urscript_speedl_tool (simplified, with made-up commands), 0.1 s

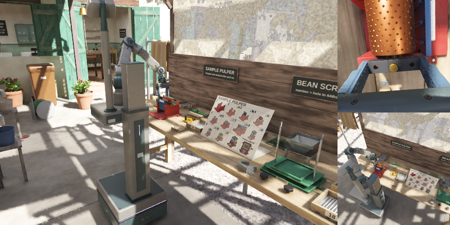R -42 505 2002, 12 98 -17, -82 0 -57, 80. Base. Camera 652, 0 31 95, 100 0 0

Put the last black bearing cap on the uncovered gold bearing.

speedl(in_tool([0.000, 0.000, 0.005, 0.00, 0.00, 0.00]), a=5)
rq_move(94)
set_base([0.000, 0.000, 0.00])
